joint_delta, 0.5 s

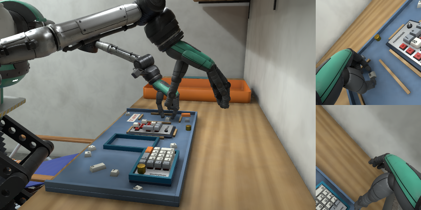R joints 79 54 -60 97 -122 77 -142, 606 -249 195, 0 0 -100, 100 0 0, 96, tips 15 -12 123, 21 106 124, 4 106 125, -13 107 122, -28 104 102. L joints 84 52 -93 96 63 -43 28, 580 166 32, 0 0 -100, -90 44 0, 13, tips 15 -27 125, 15 -66 125, 7 -44 74, -10 -40 66, -21 -39 60. Torso joints 235. Base. Camera 498 -825 347, 4 96 -27, 100 -5 -1

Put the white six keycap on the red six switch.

Rt500500500 L495498499496495505501487t499490500i500508500m500500500r500500500l500500500
